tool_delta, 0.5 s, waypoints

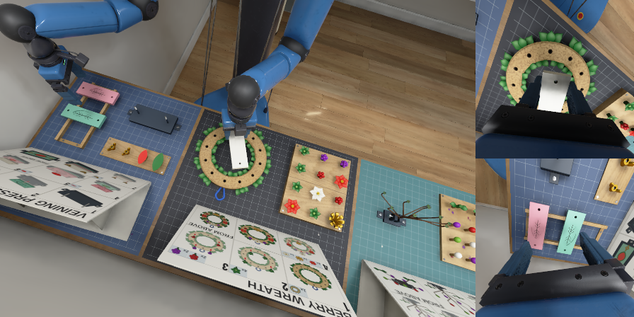R -451 633 448, 1 100 0, 9 0 -100, 94. L 54 660 321, 1 100 0, 99 -1 12, 50. Base. Camera 758, 8 94 33, 100 -9 0

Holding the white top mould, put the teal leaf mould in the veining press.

R474536542499499537468 L500503500500500500490 B500500500
